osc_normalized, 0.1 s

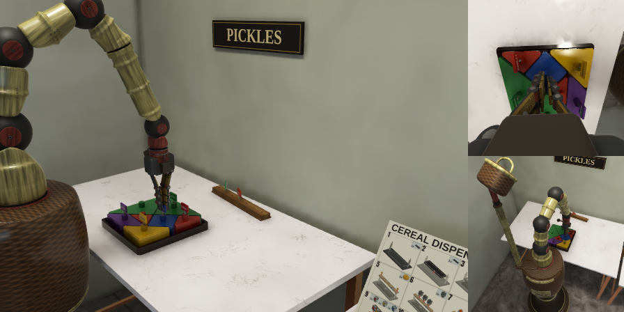R 438 -174 116, 0 0 -100, -96 28 0, 5. Base. Camera -617 -1189 757, 79 53 -31, 56 -83 -1

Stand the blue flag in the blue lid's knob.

[-0.001, 0.000, -0.005, -0.003, -0.006, -0.007, 1.00, 0.000, 0.000, 0.000]
